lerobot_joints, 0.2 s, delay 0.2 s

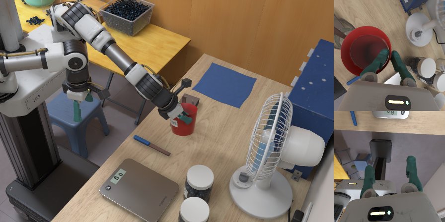R joints 65 55 103 108 127 -89 -151, 420 -151 282, 0 1 -100, 30 -95 0, 72. L joints -39 56 -33 64 -11 44 80, 657 67 185, 51 40 -76, 72 -68 13, 3. Torso joints 748. Camera 998 -700 1069, -33 61 -72, 85 52 5
{"right_j1.pos": 65.2, "right_j2.pos": 54.8, "right_j3.pos": 102.6, "right_j4.pos": 108.3, "right_j5.pos": 127.0, "right_j6.pos": -88.8, "right_j7.pos": -150.7, "right_grip.pos": 100, "left_j1.pos": -38.9, "left_j2.pos": 56.1, "left_j3.pos": -33.4, "left_j4.pos": 64.0, "left_j5.pos": -11.1, "left_j6.pos": 44.3, "left_j7.pos": 79.9, "left_grip.pos": 4, "t1.pos": 747.7}

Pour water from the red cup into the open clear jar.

{"right_j1.pos": 65.2, "right_j2.pos": 54.8, "right_j3.pos": 102.7, "right_j4.pos": 108.4, "right_j5.pos": 127.0, "right_j6.pos": -88.8, "right_j7.pos": -150.7, "right_grip.pos": 100, "left_j1.pos": -38.9, "left_j2.pos": 56.0, "left_j3.pos": -33.4, "left_j4.pos": 63.9, "left_j5.pos": -11.2, "left_j6.pos": 44.6, "left_j7.pos": 79.8, "left_grip.pos": 0, "t1.pos": 747.8}
